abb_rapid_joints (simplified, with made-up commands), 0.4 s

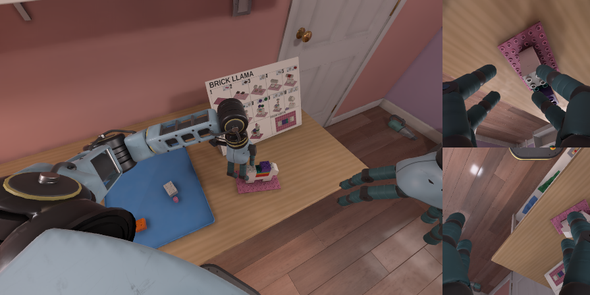R joints 101 53 -81 126 106 -100 -16, 361 -160 320, 0 0 -100, 0 100 0, 112, tips 19 -66 131, 19 66 131, -19 66 131, -19 -66 131. L joints 38 40 -48 113 -121 94 60, 436 126 126, 7 -20 -98, 99 10 5, 44, tips 19 30 131, 19 -30 131, -19 -28 131, -19 28 131. Torso joints 730. Base. Camera 120 36 644, 54 30 -79, 48 -88 0
T_ROB_R: MoveAbsJ [101.3,53.4,-81.2,125.9,106.1,-100.3,-15.6], v10, fine, tool0;
T_ROB_R: g_MoveTo 111.7;
T_ROB_R: Set_thumb [18.6,-65.9,131.1];
T_ROB_R: Set_index [18.6,65.8,131.2];
T_ROB_R: Set_middle [-18.6,65.7,131.2];
T_ROB_R: Set_ring [-18.6,-65.7,131.2];
T_ROB_L: MoveAbsJ [38.1,40.1,-48.0,113.2,-120.5,93.8,59.7], v10, fine, tool0;
T_ROB_L: g_MoveTo 43.8;
T_ROB_L: Set_thumb [18.8,29.9,131.3];
T_ROB_L: Set_index [18.6,-30.0,130.7];
T_ROB_L: Set_middle [-18.6,-28.1,130.9];
T_ROB_L: Set_ring [-18.6,27.7,130.9];
Set_torso [730.4];
Set_base [0.0,0.0,0.0];

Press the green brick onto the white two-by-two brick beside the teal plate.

T_ROB_R: MoveAbsJ [101.3,53.3,-81.3,125.8,106.0,-100.3,-15.6], v10, fine, tool0;
T_ROB_R: Set_index [18.6,65.7,131.2];
T_ROB_L: MoveAbsJ [29.1,67.1,-48.3,130.3,-108.9,92.6,14.3], v400, fine, tool0;
T_ROB_L: Set_thumb [18.8,30.1,130.8];
T_ROB_L: Set_index [18.6,-29.9,130.8];
T_ROB_L: Set_middle [-18.6,-28.7,131.1];
T_ROB_L: Set_ring [-18.6,29.7,130.6];
